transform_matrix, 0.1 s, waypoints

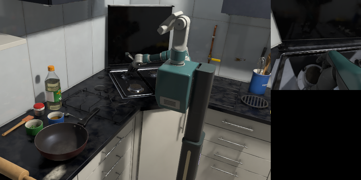R 589 -560 936, 48 11 -87, 23 -97 0, 56, tips 15 -2 125, 15 95 126, 7 43 73, -10 40 63, -22 39 59. Base. Camera -250 1186 1751, 36 -82 -45, -90 -42 6
matrix: 0.846 0.230 0.480 0.589 0.202 -0.973 0.111 -0.560 0.493 0.004 -0.870 0.936; gripper: 0.056; thumb: 0.015 -0.002 0.125; index: 0.015 0.095 0.126; middle: 0.007 0.043 0.073; ring: -0.010 0.040 0.063; little: -0.022 0.039 0.059
base: 0.000 0.000 0.000

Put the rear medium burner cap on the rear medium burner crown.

matrix: 0.844 0.239 0.481 0.580 0.209 -0.971 0.116 -0.562 0.494 0.003 -0.869 0.952; thumb: 0.015 -0.003 0.125; index: 0.016 0.095 0.126; middle: 0.007 0.044 0.074; ring: -0.010 0.040 0.066; little: -0.021 0.039 0.059
base: 0.000 0.000 -0.001
